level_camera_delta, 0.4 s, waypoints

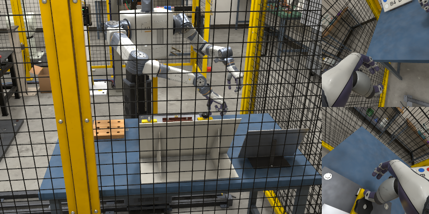R 292 813 1689, 0 100 0, 100 0 5, 43, tips 25 20 124, 24 78 125, 6 78 125, -10 40 66, -21 39 60. L 439 789 1987, -5 100 -4, -66 0 76, 35, tips 15 -22 124, 24 -72 125, 6 -72 125, -10 -40 66, -22 -39 59. Base. Camera 910, 0 42 91, 100 0 0

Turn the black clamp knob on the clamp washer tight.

R460505500500471499503t485495500i500500500m500500500r500500500l500500500 L499500498501500499499t500500500i500500500m500500500r500500500l500500500 B500500500
